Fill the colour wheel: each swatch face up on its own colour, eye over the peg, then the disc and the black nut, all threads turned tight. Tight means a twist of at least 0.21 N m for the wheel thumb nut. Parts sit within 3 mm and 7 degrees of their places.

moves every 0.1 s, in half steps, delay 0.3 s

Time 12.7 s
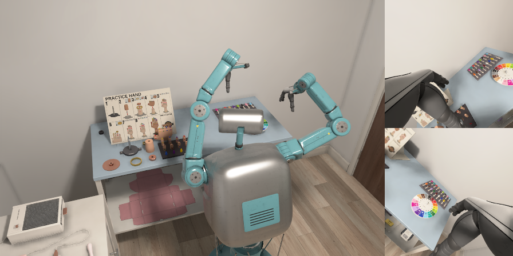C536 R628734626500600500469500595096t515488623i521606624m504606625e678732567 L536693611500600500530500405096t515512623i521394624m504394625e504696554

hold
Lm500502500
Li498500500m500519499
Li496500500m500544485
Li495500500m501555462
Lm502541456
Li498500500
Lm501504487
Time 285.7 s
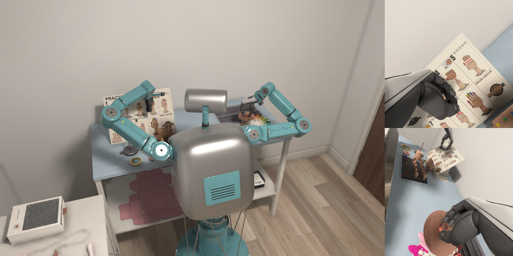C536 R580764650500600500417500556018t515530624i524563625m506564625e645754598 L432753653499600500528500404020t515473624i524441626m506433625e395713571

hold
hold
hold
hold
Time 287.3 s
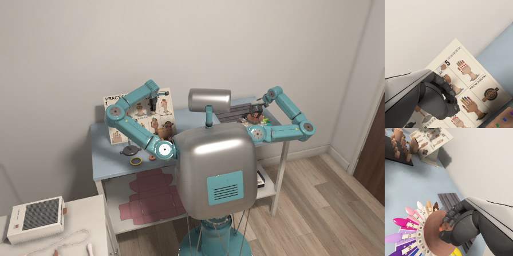C536 R594776663500600499428501569018t515530624i524563625m506564625e648758594 L435753655500600500527500404020t515473624i524441626m506433625e398713573

hold
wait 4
R497508501
R496514500500502500500
R496512500
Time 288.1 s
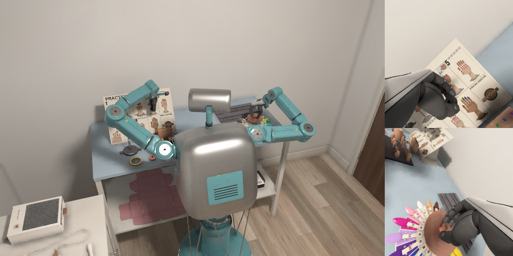C536 R594776663500600500428500569018t514530624i524563625m506564625e648758594 L435753655500600500527500404020t515473624i524441626m506433625e398713573

R500508500
R500508500
R500510500
hold
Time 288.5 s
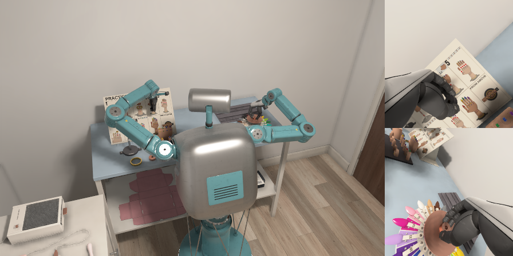C536 R593778663500600500428500570018t514530624i524563625m506564625e648759593 L435753655500600500527500404020t515473624i524441626m506433625e398713573

hold
Rt501507498i499496499m500495498
hold
R500500500
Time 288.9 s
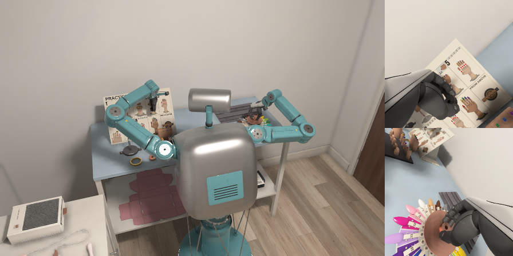C536 R593780663500600500428500570018t514530624i524563625m506564625e648760593 L435753655500600500527500404020t515473624i524441626m506433625e398713573

R500508500
R500518500
R500522500
R500520500
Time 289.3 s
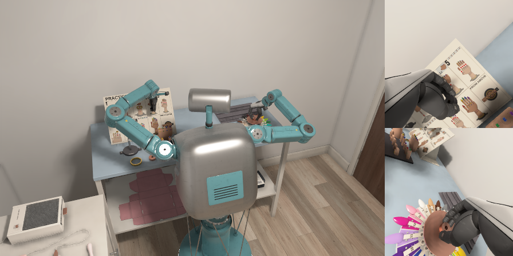C536 R593780663500600500428500570018t515530624i524562625m506564625e648760593 L435753655500600500527500404020t515473624i524441626m506433625e398713573

R500514500
R500510500
R500510500
R500510500
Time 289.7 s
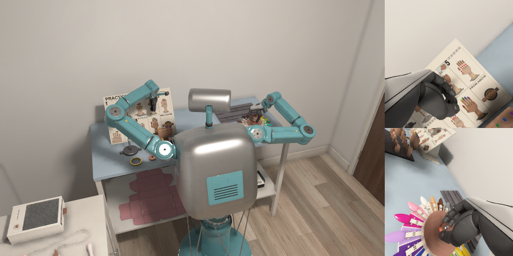C536 R593784663500600500428500570018t515530624i524562625m506564625e648761592 L435753655500600500527500404020t515473624i524441626m506433625e398713573

hold
hold
Rt501506499i500498500m500496499 Lt500490498
Rt500502500i500499500m500499500
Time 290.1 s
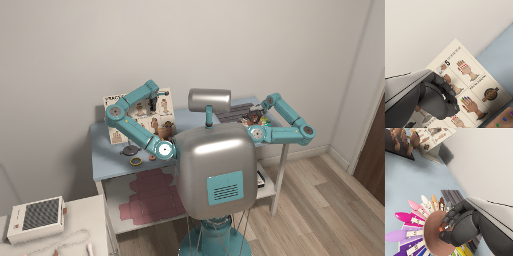C536 R593786663500600500428500570018t515530624i524562625m506564625e648762591 L435753654500600500527500404020t515473624i524441626m506433625e398713573

Rt500499500i500501500m500501500 Lt500491498
Rt500498500m500501500 Lt501491498i500505498
Rt500498500i500502500m500502500 Lm500504498
Rt500497500i500503500m500503500
Rt500493500i500506500m500506500 Li499504499
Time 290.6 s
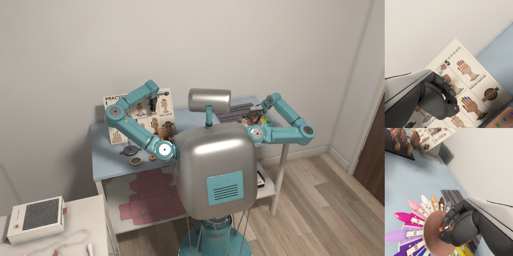C536 R593785663500600500428500570019t515529624i524563625m506565625e648762591 L435753654500600500527500404020t515473624i523442625m506433625e398713573

Rt500489500i500510500m500510500
Rt500488500i500510500m501510500
Rt501490500i500509500m501508500
Rt501493500i500506500m501505500
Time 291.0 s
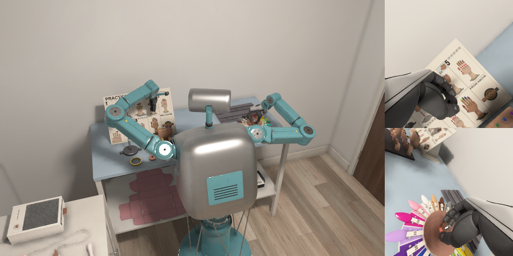C536 R593786663500600500428500570024t515527624i524566625m506568625e648762591 L435753654500600500527500404020t515473624i524442625m506433625e398713573

hold
Rt500501500
Rt500507500i500498500m500498500
R500502500t500511500i500496500m500496500 L503500499500498500500
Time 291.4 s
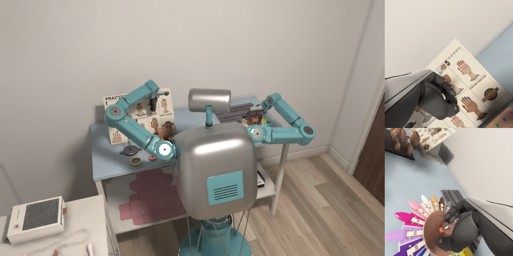C536 R593786663500600500428500570046t515516624i524576625m507577625e648762591 L435753654500600500527500404020t515473624i524442625m506433625e398713573

R500488500 L519500498500490500500
R498470499t500507499i500497500 L540500496500480500500
R491444491t500496501i500500501 L573500493500464500500
R482424477 L600500488500450500500e580442559
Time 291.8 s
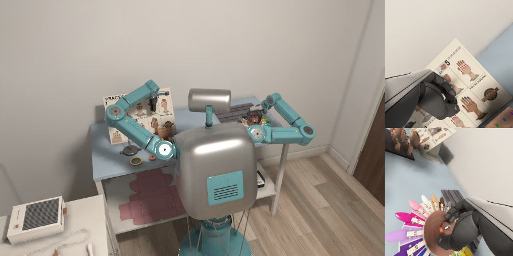C536 R593785663500600500428500570038t515522624i524575625m507576625e648762591 L436753654500600500529500404020t515473624i524442625m506433625e398713573

R464424457i500501500 L615500487500444500500t502492498e603438566
R452438440498498499500 L613500486500444500500e617446565
R456458446 L599502488500450500500
R468474461 L580500489500458500500
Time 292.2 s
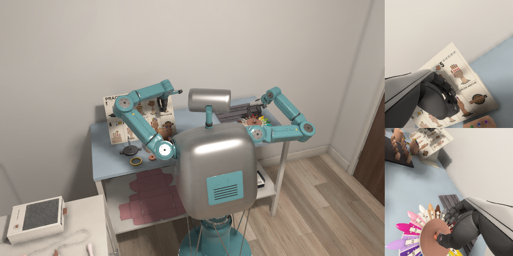C536 R590773659500600500428500570038t515521625i524574626m507574625e648759594 L453753652500600500555500416020t515473624i524442625m506433625e408705581

R483488480 L547500495501476498500
L516500499
R498500499
hold
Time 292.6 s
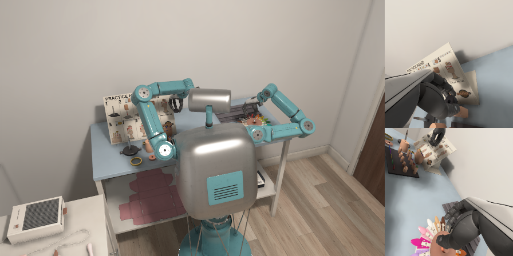C536 R582764649501600500428501569039t515520625i524575625m507574625e648755597 L472753650499600500580500440020t516473624i524442625m506434625e431697592

hold
hold
hold
hold
hold
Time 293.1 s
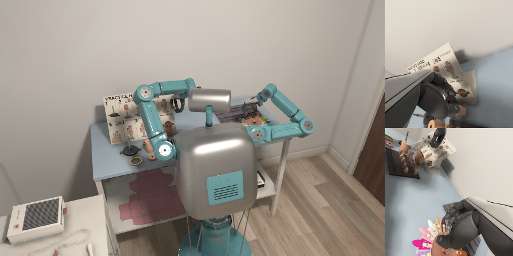C536 R582764649500600500428501569039t515520625i524575625m507574625e648754597 L473753650500600500580500440020t516473624i524442626m506434625e433696593

B500498497
B500489486
B499475472
B498462458
B498452446
B497445437
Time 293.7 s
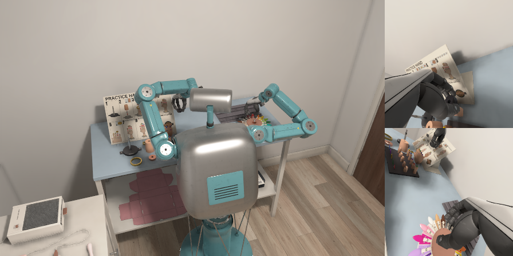C536 R588764648501600500430501571039t515520625i524575625m507574625e651754595 L478753652501600500579500438020t516473624i524442626m506434625e436696595

B496441432
B495439429
B495439430
B496443435
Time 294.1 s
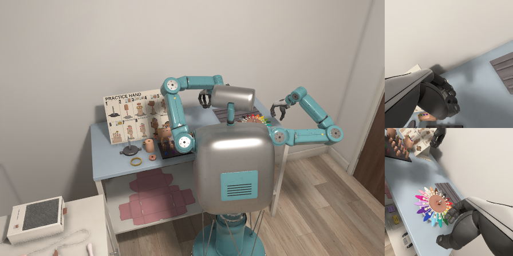C536 R629764640500600499443501582039t515520625i524575625m507574625e679754579 L522753662500600500567500425020t516473624i524442626m506434625e467696612

B497450442
L496500500 B498459452
B499470465
B499482479
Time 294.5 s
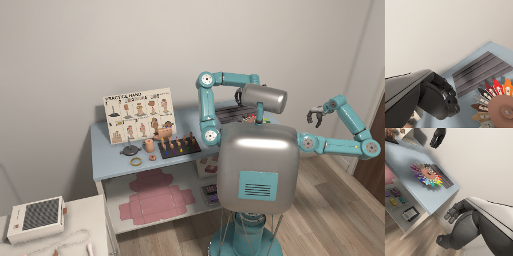C536 R676765620500600500461500592039t515520625i524575625m507574625e712754549 L576753664500600500550500413020t516473624i524442626m506434625e512696627

hold
hold
Lt500492498i499505498m500503499
hold
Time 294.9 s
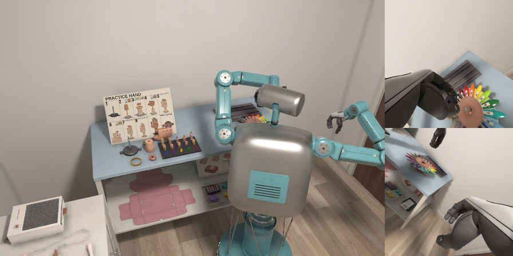C536 R695765608500600500470500595039t515520625i524575625m507574625e727754530 L600753661500600500541500409020t516473624i524442626m506434625e537696631

hold
hold
hold
L495516502500486500500
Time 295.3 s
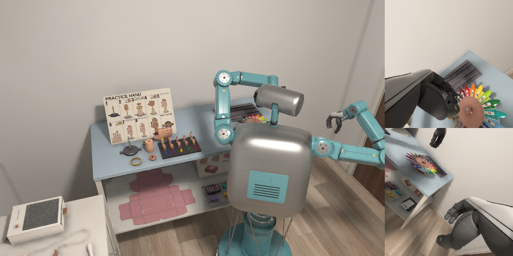C536 R694764608500600499470501595039t515520625i524575625m507574625e727754531 L599753661500600500542500409020t515474624i524442625m507434625e536696631

L489534503500470500500
L483556507500448500500
L480572508500434500500
L484578505499432502500e546530519
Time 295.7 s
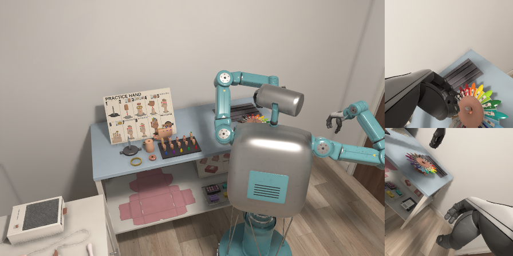C536 R694764608500600499470501595039t515520625i524575625m507574625e727754531 L598755661500600500548500412020t515474624i524442625m507434625e537697631

L490572502499440502500
L496554500500464500500
L497536501
L500516500
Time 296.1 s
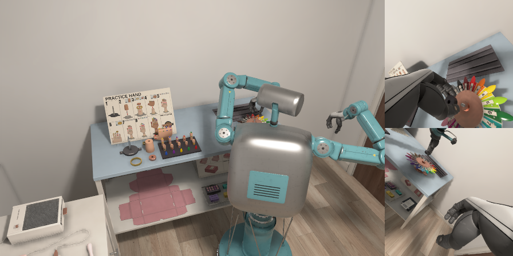C536 R694764608500600499470501595039t515520625i524575625m507574625e727754530 L595770663500600500582500442020t515474624i524442625m507434625e545702635

hold
L500500500
hold
hold
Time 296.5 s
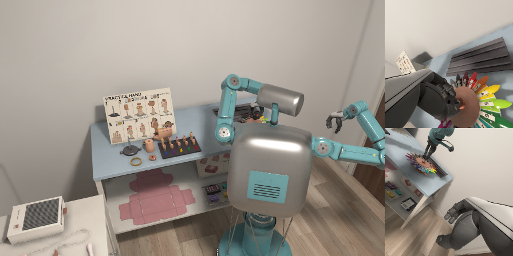C536 R694764608500600499470501595039t515520625i524575625m507574625e727754530 L594777663500600500587500451020t515474624i524442625m507434625e549706637

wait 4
L501506507502498501500t502491499m500503500
L502512514
L501514512
L501510503
L501508498
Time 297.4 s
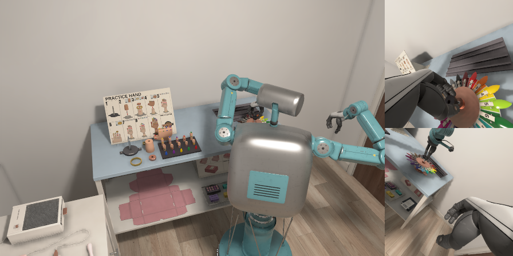C536 R694764608500600499470501595039t515520625i524575625m507574625e727754530 L594777663500600500587500451020t515474624i524442625m507433625e549706638

L500508500
hold
hold
hold
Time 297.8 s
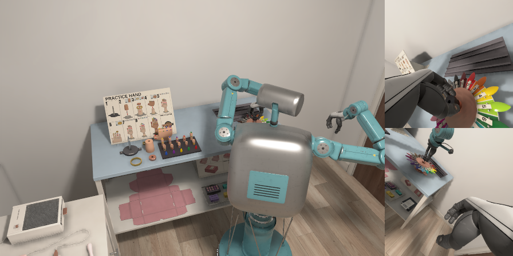C536 R694764608500600499470501595039t515520625i524575625m507574625e727754530 L594779665500600501588500452020t516473625i524442625m507433625e550708638

L500502500t501489497i498506498m499504498
L500506500m499505498
L500508500
L501506498500508500500
